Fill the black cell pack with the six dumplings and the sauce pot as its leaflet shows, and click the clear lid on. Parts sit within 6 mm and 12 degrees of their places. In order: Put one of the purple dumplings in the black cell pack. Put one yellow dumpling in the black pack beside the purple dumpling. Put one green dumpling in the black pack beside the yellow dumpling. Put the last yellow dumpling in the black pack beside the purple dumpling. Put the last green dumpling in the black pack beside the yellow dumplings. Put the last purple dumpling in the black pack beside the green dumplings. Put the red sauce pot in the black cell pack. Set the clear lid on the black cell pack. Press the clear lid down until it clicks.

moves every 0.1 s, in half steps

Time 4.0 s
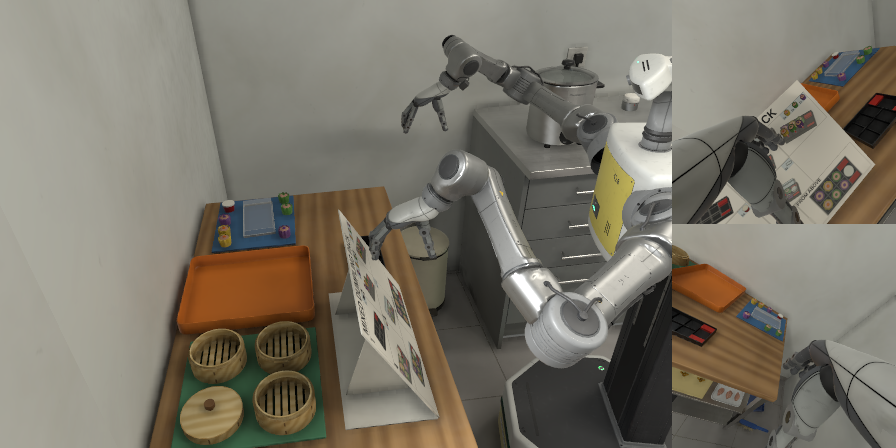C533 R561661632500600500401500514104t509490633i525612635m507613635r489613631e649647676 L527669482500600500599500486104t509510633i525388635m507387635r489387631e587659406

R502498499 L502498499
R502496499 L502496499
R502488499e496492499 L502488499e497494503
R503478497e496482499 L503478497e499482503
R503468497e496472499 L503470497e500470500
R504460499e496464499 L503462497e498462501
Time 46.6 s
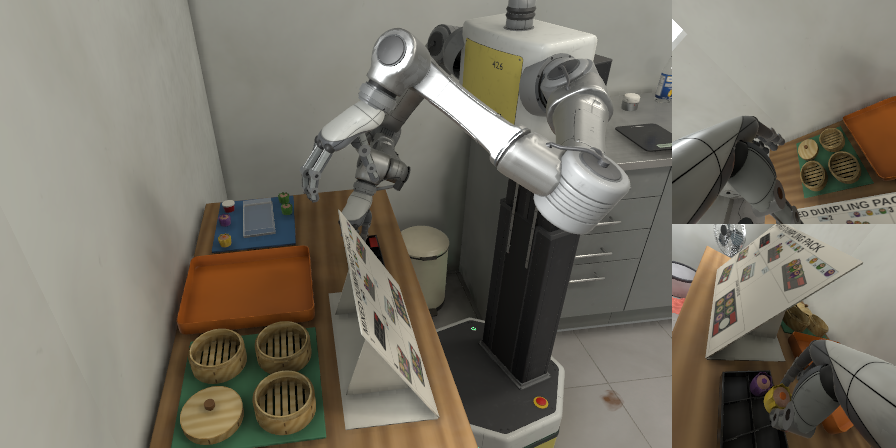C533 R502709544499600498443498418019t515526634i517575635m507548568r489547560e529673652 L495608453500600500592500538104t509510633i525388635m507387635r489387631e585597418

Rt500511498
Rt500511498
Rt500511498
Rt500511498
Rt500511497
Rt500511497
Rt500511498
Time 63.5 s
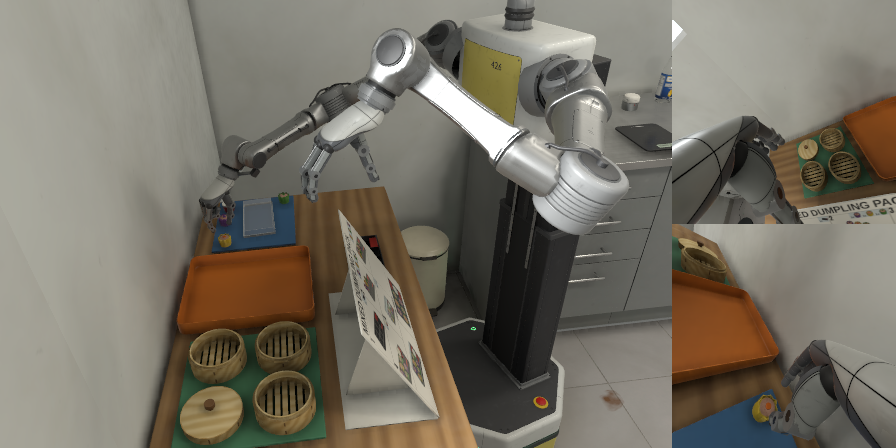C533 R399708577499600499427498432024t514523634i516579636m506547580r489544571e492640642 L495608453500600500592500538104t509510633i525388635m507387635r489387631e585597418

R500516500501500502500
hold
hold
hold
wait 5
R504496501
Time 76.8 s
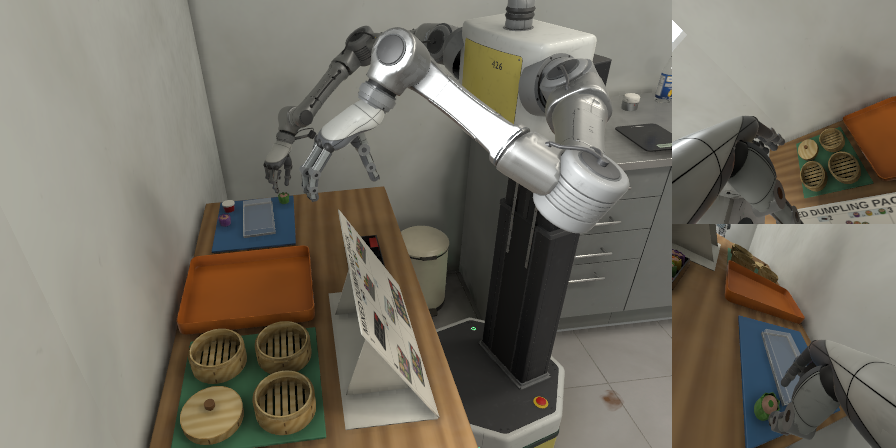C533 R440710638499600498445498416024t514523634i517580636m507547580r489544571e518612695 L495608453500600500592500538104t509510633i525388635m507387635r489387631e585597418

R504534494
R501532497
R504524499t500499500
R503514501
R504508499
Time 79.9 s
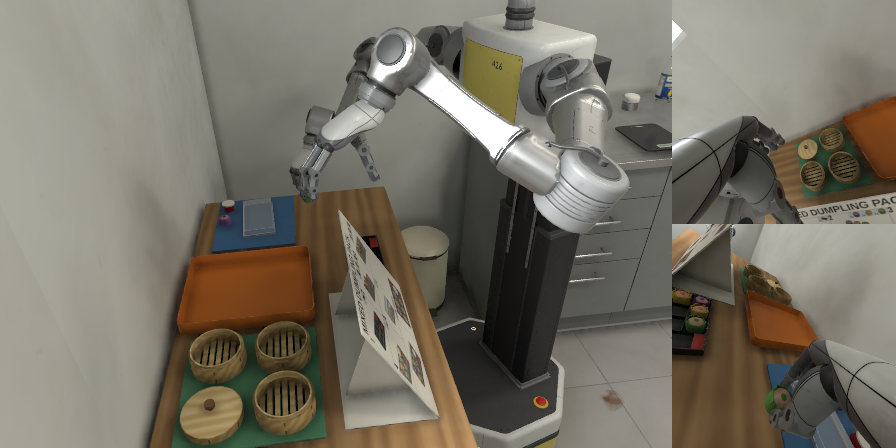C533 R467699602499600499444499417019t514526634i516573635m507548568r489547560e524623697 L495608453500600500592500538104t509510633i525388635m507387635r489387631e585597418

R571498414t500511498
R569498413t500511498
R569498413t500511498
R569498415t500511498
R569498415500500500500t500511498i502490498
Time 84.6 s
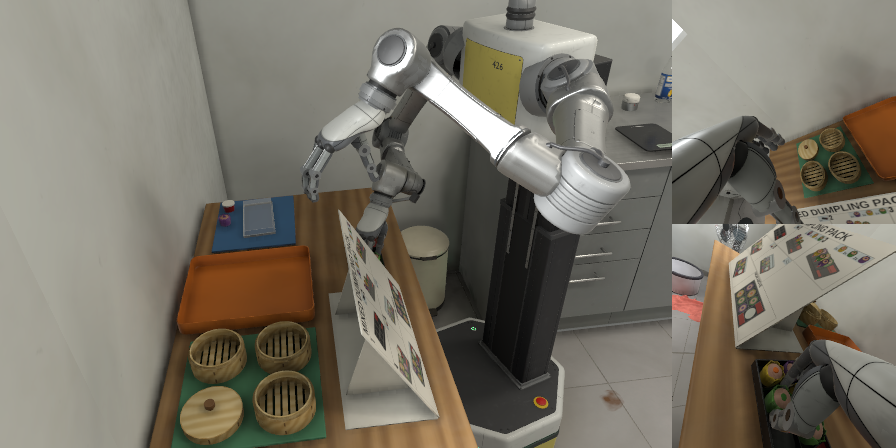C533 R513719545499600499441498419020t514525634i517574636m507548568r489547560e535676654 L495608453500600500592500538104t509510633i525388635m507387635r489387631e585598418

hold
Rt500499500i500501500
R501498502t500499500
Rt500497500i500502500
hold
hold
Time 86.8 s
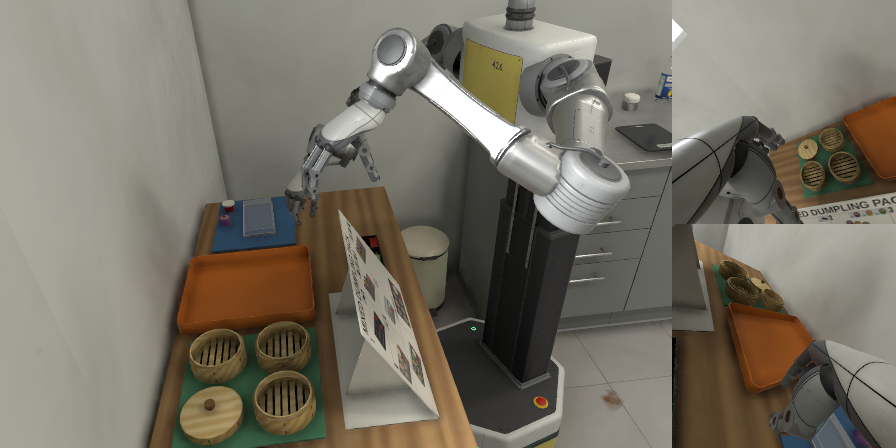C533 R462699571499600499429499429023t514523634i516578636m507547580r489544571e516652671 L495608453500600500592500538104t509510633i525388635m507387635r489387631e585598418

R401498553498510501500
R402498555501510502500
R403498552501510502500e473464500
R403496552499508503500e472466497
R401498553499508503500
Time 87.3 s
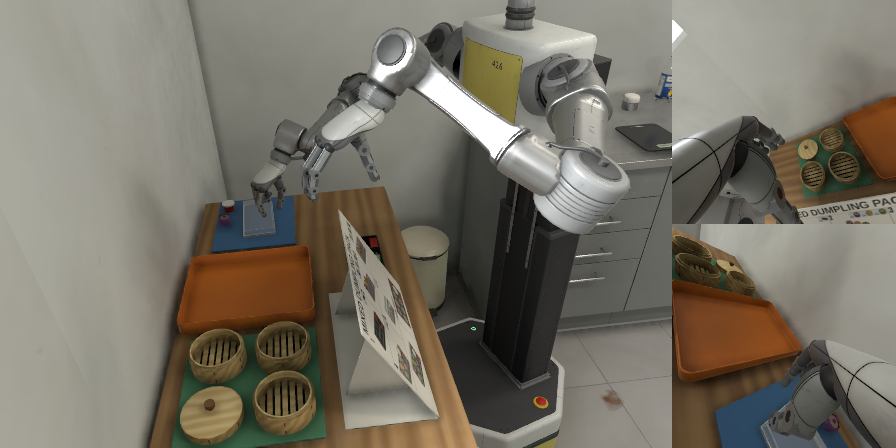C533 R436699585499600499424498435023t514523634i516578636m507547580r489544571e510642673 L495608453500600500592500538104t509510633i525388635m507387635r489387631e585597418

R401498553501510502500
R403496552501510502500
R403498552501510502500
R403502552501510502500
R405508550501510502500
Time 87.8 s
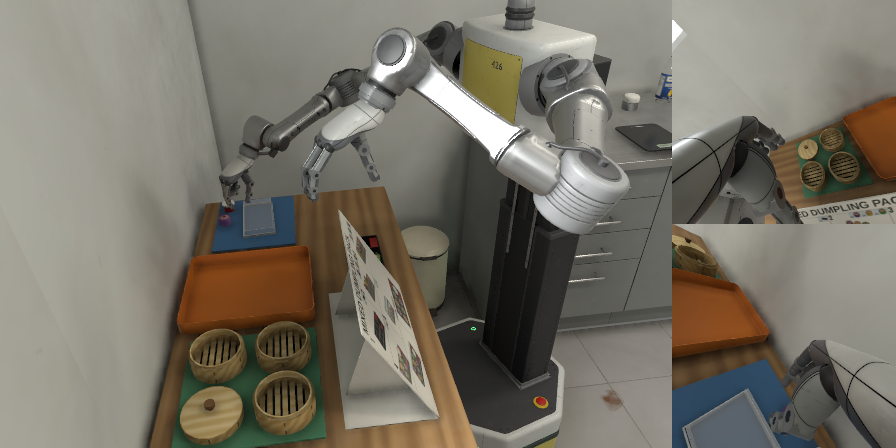C533 R409700599499600498419498442023t514523634i516578636m507547580r489544571e502636667 L495608453500600500592500538104t509510633i525388635m507387635r489387631e585597418

R410518546501508502500
R422530540501506502500
R452536526
R479534513
R497522503
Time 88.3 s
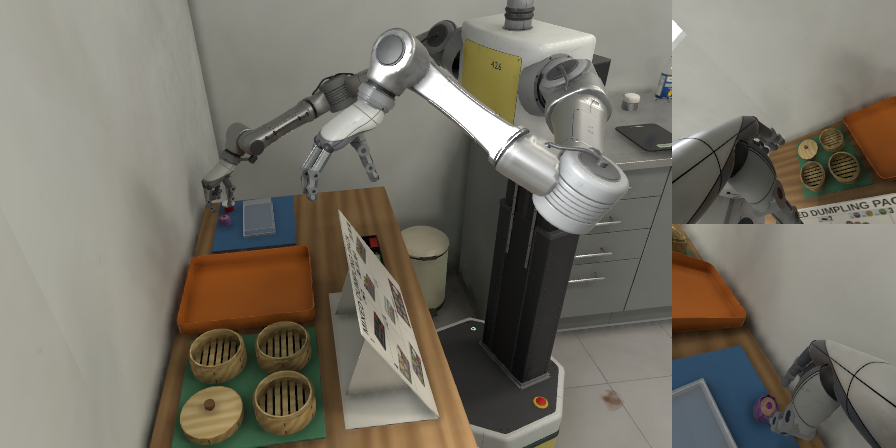C533 R394708607499600498417498445023t514523634i516578636m507547580r489544571e495636655 L495608453500600500592500538104t509510633i525388635m507387635r489387631e585597418

R503508501
R504502499
hold
hold
hold
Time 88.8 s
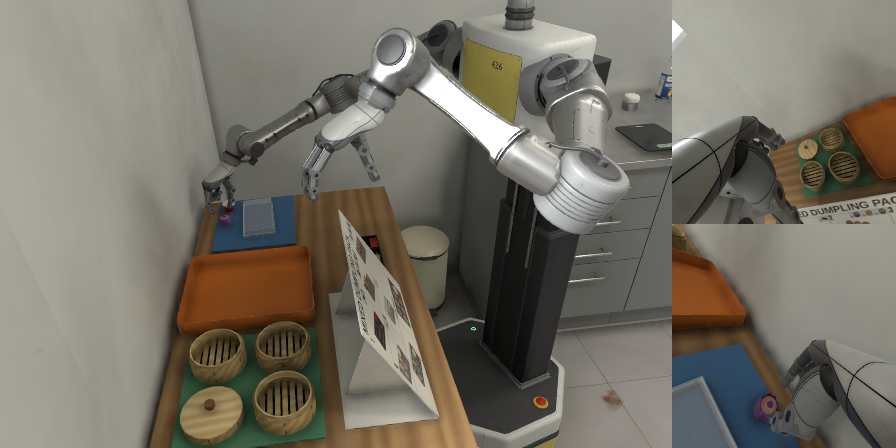C533 R394709607498600499417498445023t514523634i516578636m507547580r489544571e495637654 L495608453500600500592500538104t509510633i525388635m507387635r489387631e585597418

hold
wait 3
R504496499
R506496498
hold
hold
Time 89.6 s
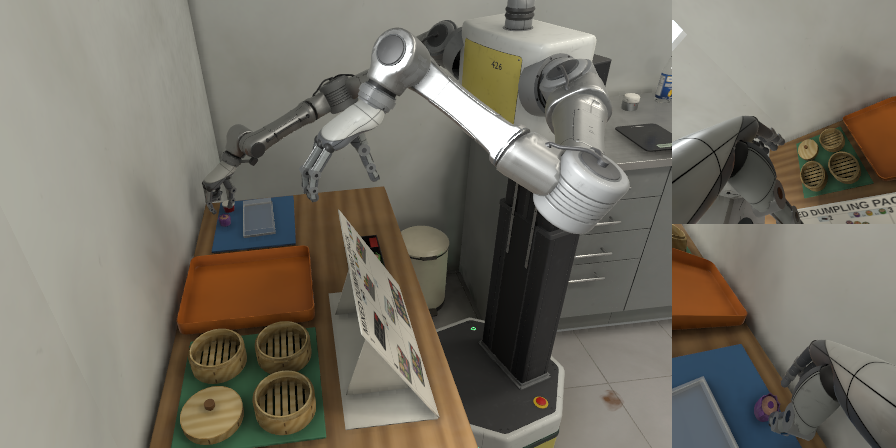C533 R394709606498600499417498445023t514523634i516578636m507547580r489544571e495637655 L495608453500600500592500538104t509510633i525388635m507387635r489387631e585597418

hold
R504510499t500497500i500504500
R504524499
R504532499
R503530501
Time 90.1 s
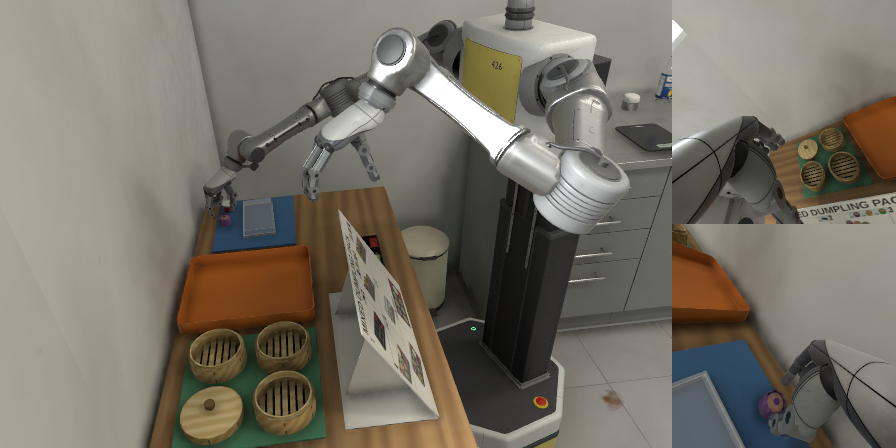C533 R394714606498600499417498445028t514520634i516582636m507547580r489544571e495639652 L495608453500600500592500538104t509510633i525388635m507387635r489387631e585597418

R504524501
R504516501
R504508501
hold
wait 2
Rt501504500i500496500
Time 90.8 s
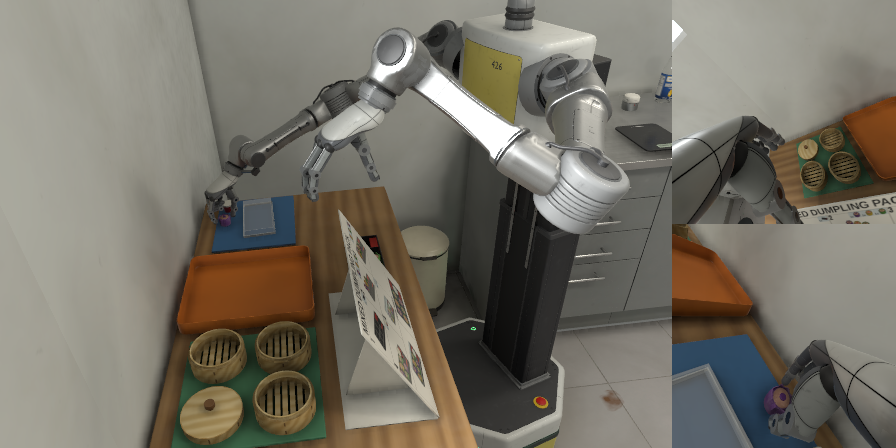C533 R394718606498600499417498445028t514520634i516582636m507547580r489544571e495641650 L495608453500600500592500538104t509510633i525388635m507387635r489387631e585597418

Rt501506500i500495500
Ri500495500
Rt501504500i500495500
Rt501503500i500495500
Rt500501500i500498500
Rt500505499i500494499m500500499r500500499
Rt501509498i501490498m500500496r500500497
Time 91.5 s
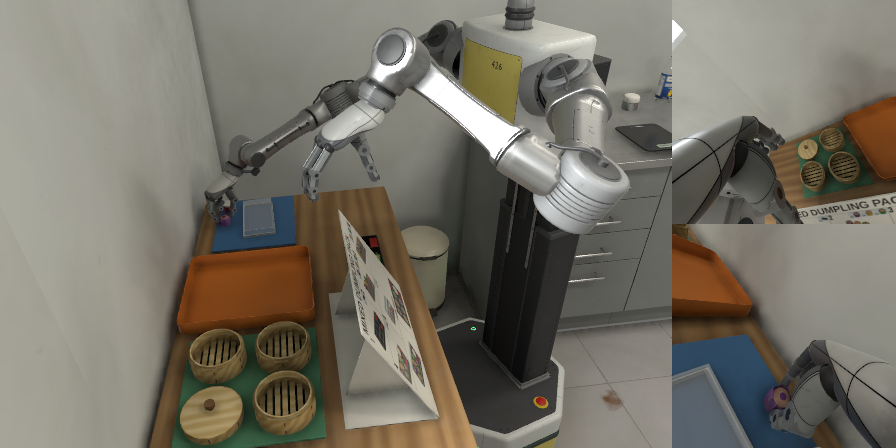C533 R394718606498600499417498445019t514526634i516576636m507547580r489544571e495641650 L495608453500600500592500538104t509510633i525388635m507387635r489387631e585597418

R503486501t500511497i501489497
R502468499t501512498i502487497m500500496r500500497
R510446497t501512497m500500497r500500497
R523426493t501513497m500500497r500500497
R547426483502496499500t501513497m500500497r500501497e511472553
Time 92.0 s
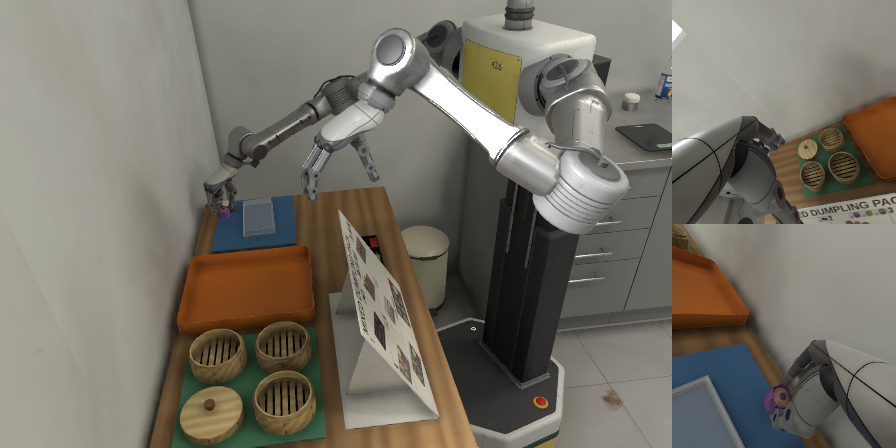C533 R396708605498600499416498445018t515527634i517575635m507547574r489544566e496638657 L495608453500600500592500538104t509510633i525388635m507387635r489387631e585597418

R575442472501492497500t501512498i501488497m500500497r500501497
R593464464499490498500t501512498m500500497r500501497
R600482459499490498500t501512497m500500497r500501497
R604492456499490498500t501512497m500501497
R604498456499488498500t501512497r500501499
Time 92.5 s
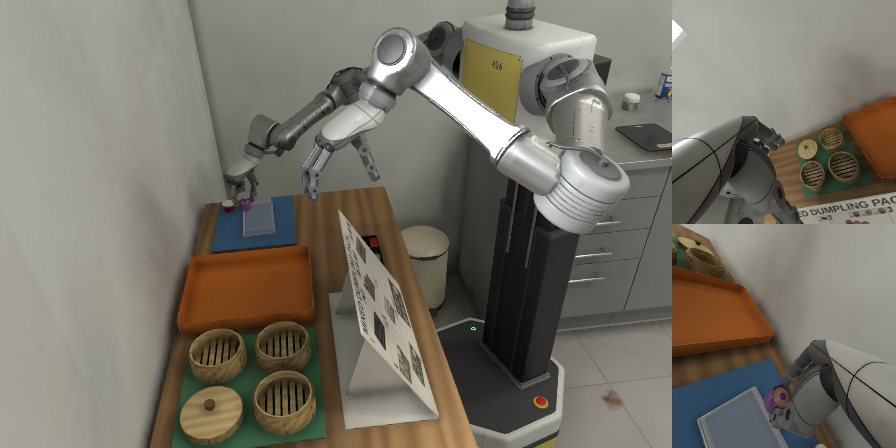C533 R418699596498600500421498439018t515527634i516574635m507547569r489545561e504636671 L495608453500600500592500538104t509510633i525388635m507387635r489387631e585597418

R604500458499488498500t500512498m500501499
R604500458499488498500t500512498
R604500458499488498500t500512497
R604500456499488498500t501513497
R604502456499488498500t500513497
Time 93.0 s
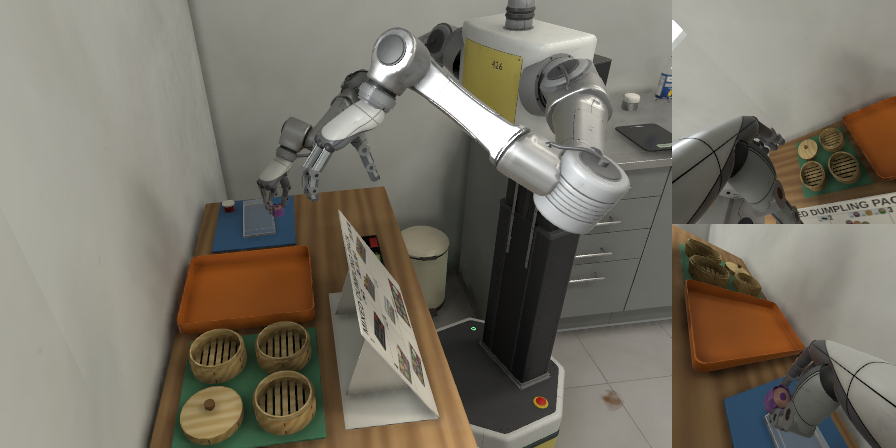C533 R445699585498600499428498431019t515526634i516574635m507548568r489546561e513642677 L495608453500600500592500538104t509510633i525388635m507387635r489387631e585597418

R604502458499488498500t500512497
R602500459499488498500t500512497
R602498457499488498500t500512497
R604500456501490497500t500512498
R602500459501490497500t500512498
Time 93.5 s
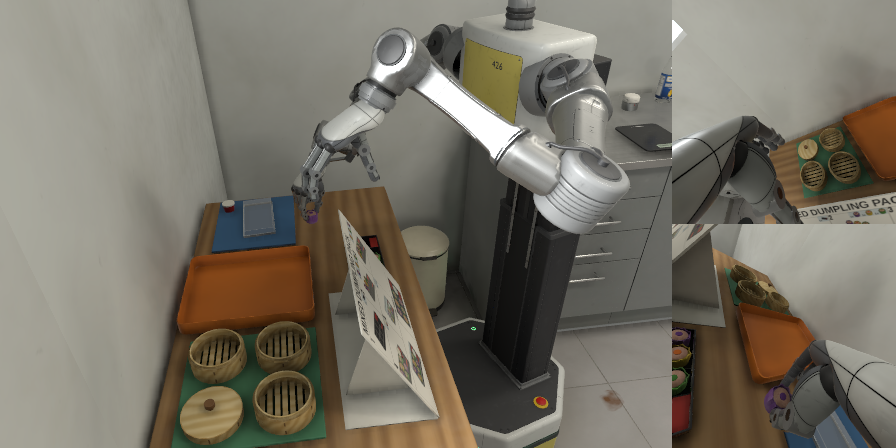C533 R471699574498600499435498424019t515526634i516574635m507548568r489546561e519650676 L495608453500600500592500538104t509510633i525388635m507387635r489387631e585597418

R602500459499488498500t500512497
R602498459499488498500t500513497e514534479
R602502459499488498500t500513497e515536474
R600506459500488500500t500512497e519542469
R597516461500490500500t500512497
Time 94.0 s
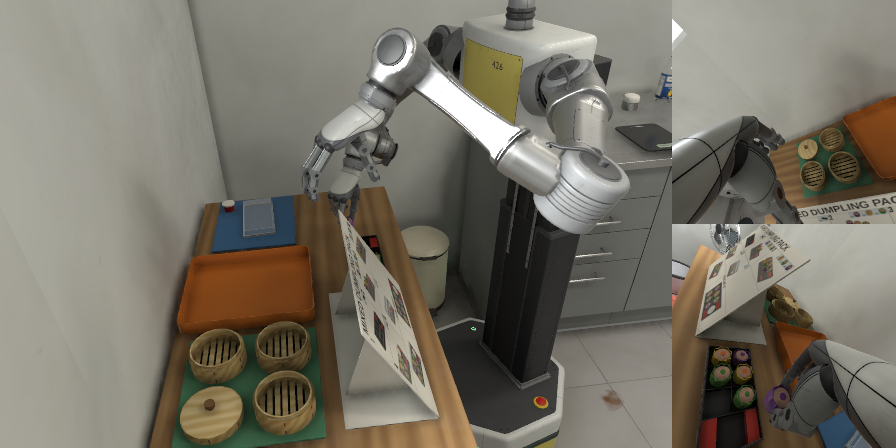C533 R498700562499600499443498418019t515526634i516574635m507548568r489546561e525660671 L495608453500600500592500538104t509510633i525388635m507387635r489387631e585598418

R590528465501492497500t500512497
R567534474t500512498
R537536486500498500500t500512498
R515528495t500513497
R506514500t500513497
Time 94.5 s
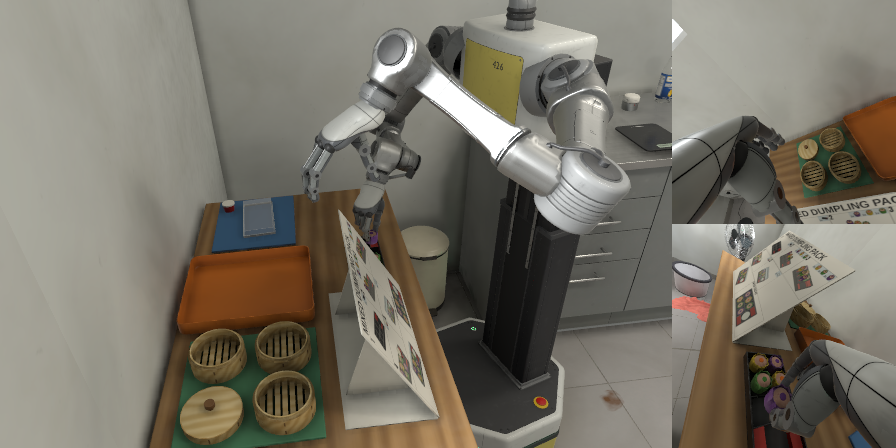C533 R512708556499600500446499416019t515526634i516574635m507548568r489546561e533669665 L495608453500600500592500538104t509510633i525388635m507387635r489387631e585598418

R503504501t500513497
Rt500512497
Rt500512497
Rt500512497
Rt500512498
Rt500512498
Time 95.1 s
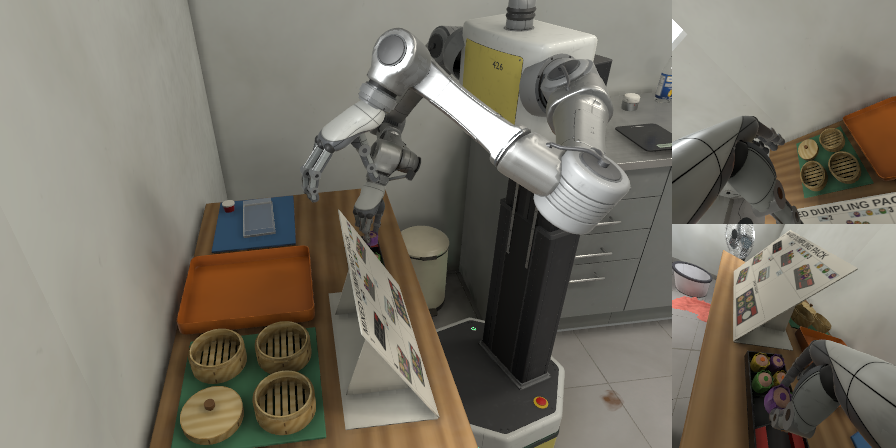C533 R512708556499600499446499416019t515526634i516574635m507548568r489546561e534669665 L495608453500600500592500538104t509510633i525388635m507387635r489387631e585598418

Rt500513497
Rt500513497
Rt500513497
Rt500512497
Rt500512497
R501500502t500512497
Rt500512497
Rt500512497
Rt500512498
Rt500512498
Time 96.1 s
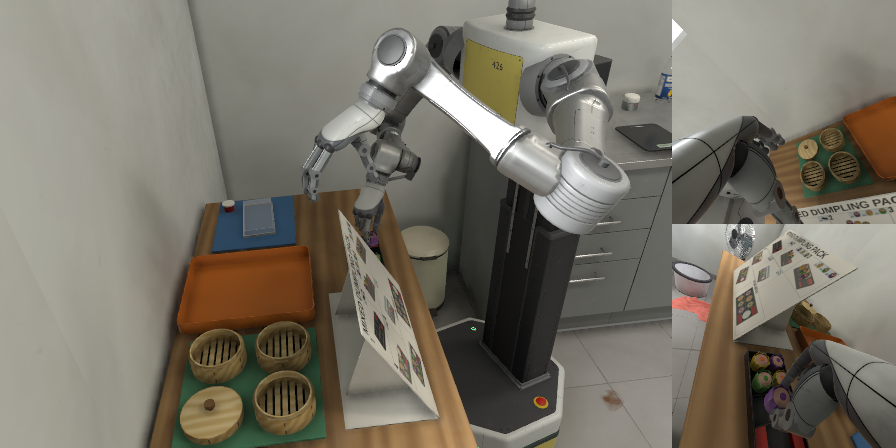C533 R512709556499600499446499416019t515526634i516574635m507548568r489546561e534669665 L495608453500600500592500538104t509510633i525388635m507387635r489387631e585598418

R501502502t500513497
R501518504498498501500t500513497
R501534504t500513497
R503538503t500512497
R503532501t500512497
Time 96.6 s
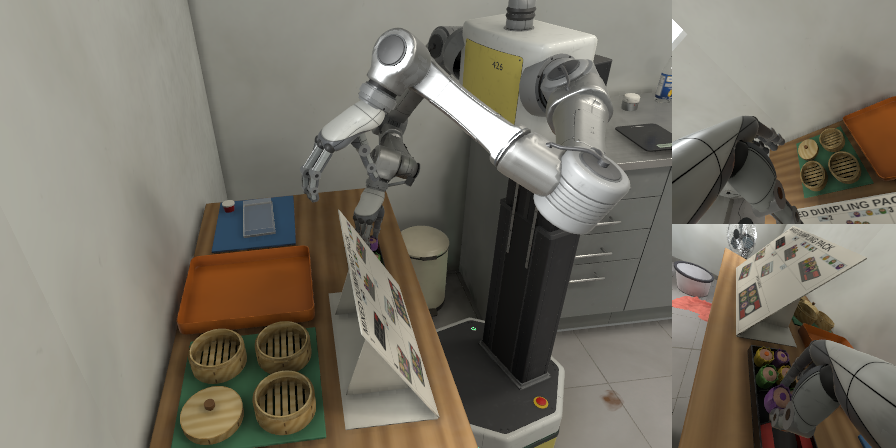C533 R512714557499600499447499415019t515526634i516574635m507548568r489546561e536670666 L495608453500600500592500538104t509510633i525388635m507387635r489387631e585598418

R503526501t500512497
R501522502t500512497
Rt500512498
R501502502t500512498
Rt500513497
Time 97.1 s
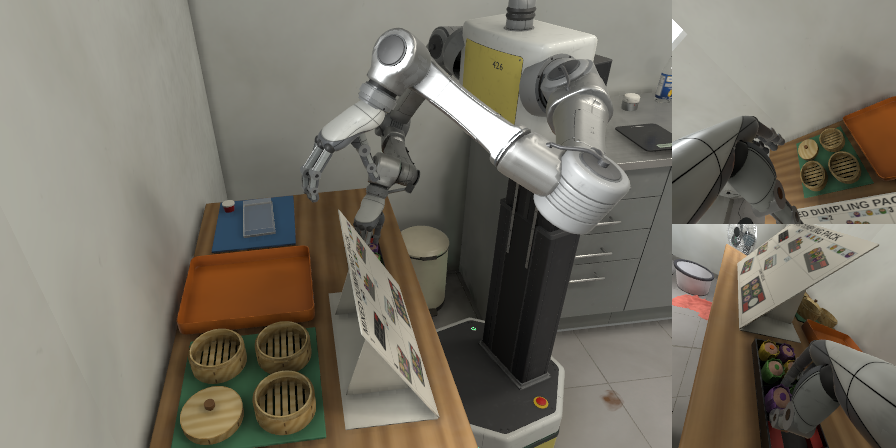C533 R512719557499600499447498415019t515526634i516574635m507548568r489546561e538671666 L495608453500600500592500538104t509510633i525388635m507387635r489387631e585598418

Rt500513497
Rt500510498i501491498
Rt500503500i500497500
Rt500499500i500501500
hold
Rt500499500
Rt500499500i500501500
Rt500498500i500502500
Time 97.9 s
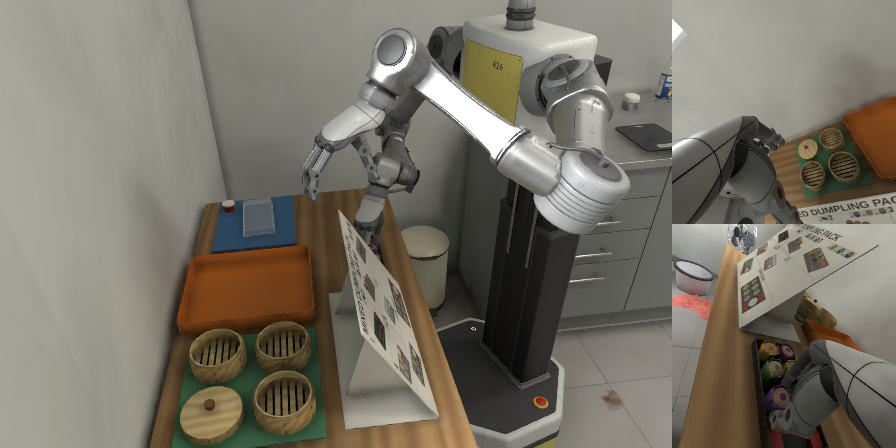C533 R512719557499600499447498415022t514524634i516576635m507548568r489546561e538671666 L495608453500600500592500538104t509510633i525388635m507387635r489387631e585598418

hold
R503494501m500499503r500499503
R503478501m500499506r500499506
R499458503m500498508r500498507
R488434508500504500500m500500507r500499506e464478505
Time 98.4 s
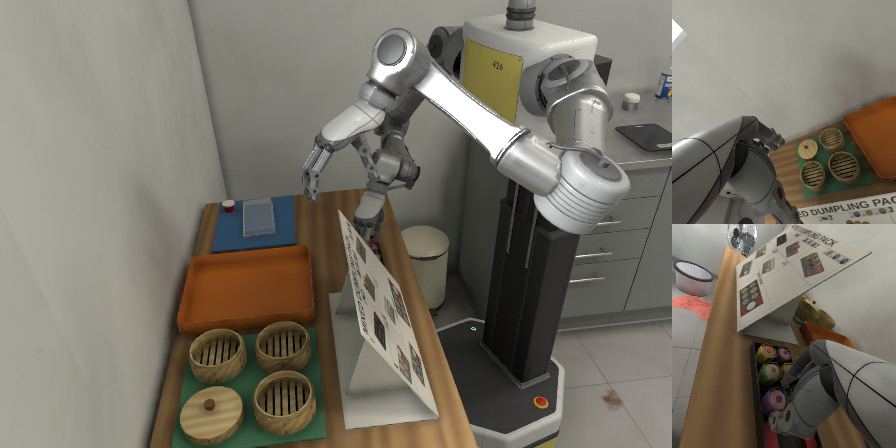C533 R512715557499600498447498415023t514523634i516578635m507547574r489544566e537670666 L495608453500600500592500538104t509510633i525388635m507387635r489387631e585598418

R474420517500508500500m500500505r500499504
R452432532500520500500m499501503r500500503
R431452545500530500500
R420472551502536499500m500500501r500500501
R418486552502538499500m500500501
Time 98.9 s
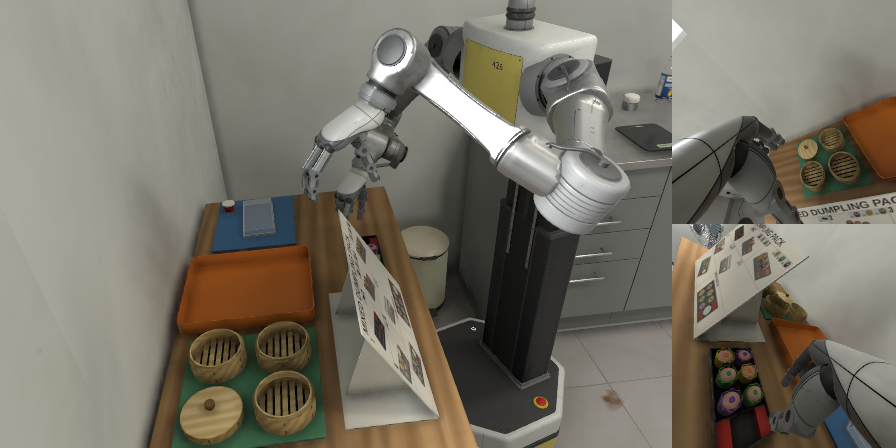C533 R498700565499600499431498428024t514523634i516578636m507547579r489544571e531664671 L495608453500600500592500538104t509510633i525388635m507387635r489387631e585598418

R418494552500540500500
R418498552501540502500
R416500552501538502500e493492504
R416500552501538502500e490492501
R416498552501540502500e490496495
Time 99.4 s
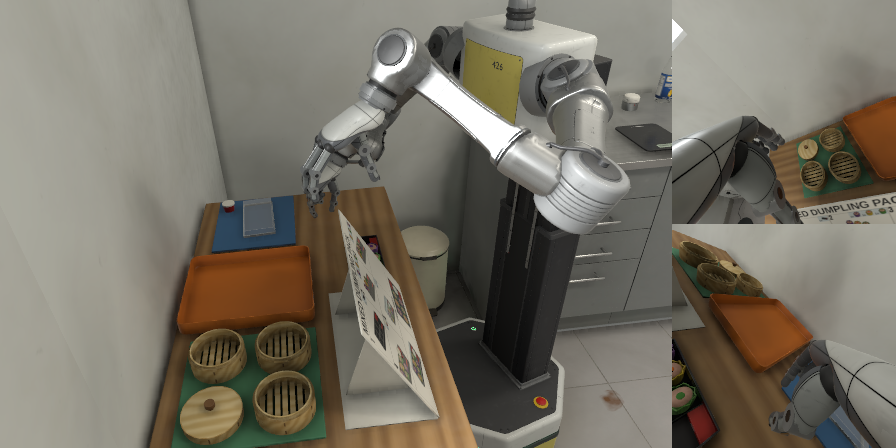C533 R475699579499600499410499456024t514523634i516578636m507547580r489544571e530661673 L495608453500600500592500538104t509510633i525388635m507387635r489387631e585598418

R418500552501540502500e488500489
R418500552501538502500
R418500553503538501500
R418498552503540501500
R418498552501540502500
